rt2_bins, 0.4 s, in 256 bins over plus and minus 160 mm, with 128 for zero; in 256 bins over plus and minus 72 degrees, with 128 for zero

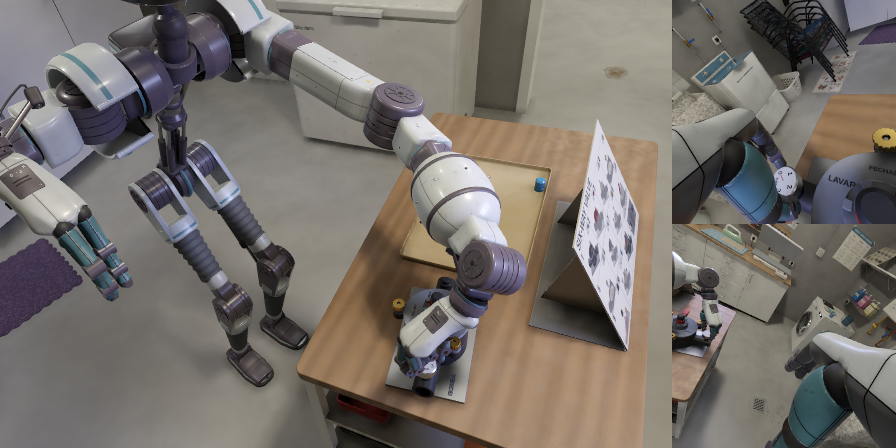R 496 -456 1293, 0 0 -100, 100 0 0, 119, tips 21 -14 152, 30 130 154, 6 130 155. L 836 -128 902, 0 0 -100, 38 92 0, 25, tips 22 -26 154, 22 -88 155, 9 -55 78. Base. Camera 1124 -569 1795, -52 49 -69, 76 64 -12

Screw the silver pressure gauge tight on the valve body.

0 128 128 128 128 128 128 0 128 128 128 128 128 128 128 128 128 128 128 128 128 129 176 191 128 132 128 127 124 128 128 128 128 128 128 128
